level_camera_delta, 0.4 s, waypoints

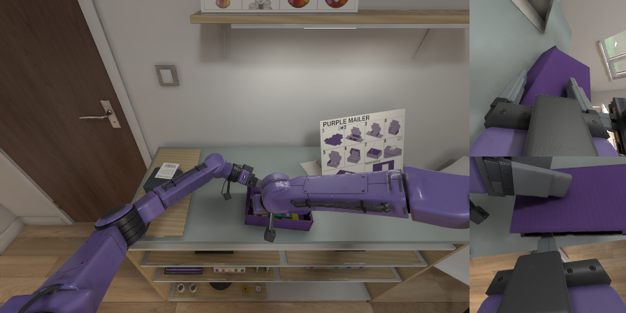R 100 552 366, -1 93 37, 100 0 3, 0. L 122 562 482, 91 40 -12, 18 -64 -74, 82. Base. Head 14 41. Camera 1467, 0 65 76, 100 0 0

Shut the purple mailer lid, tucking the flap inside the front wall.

R500504498500500500500 L499506498511505500498 B500500500
